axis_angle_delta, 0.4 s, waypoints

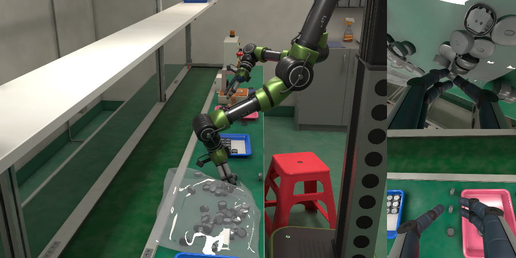R 468 -353 152, 52 7 -85, 14 -99 0, 26, tips 0 -22 145, 12 21 147, -12 21 147. L 398 344 29, -43 25 -87, 4 -95 -30, 1, tips 0 10 144, 12 -12 147, -12 -4 144. Base. Camera 304 1668 749, 16 -92 -36, -99 -16 -2

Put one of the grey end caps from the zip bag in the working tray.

right position: 0.0 0.0 0.0; rotation: 0.05 0.81 -0.58 0.2; gripper: 2.6; thumb: 0.0 0.0 0.0; index: 0.0 0.0 0.0; middle: 0.0 0.0 0.0
left position: 0.0 0.1 0.9; rotation: -0.93 -0.02 -0.36 0.4; gripper: 0.0; thumb: 0.0 -0.6 -0.3; index: 0.0 1.0 -0.3; middle: 0.0 0.1 0.0
base: 0.0 0.0 0.0
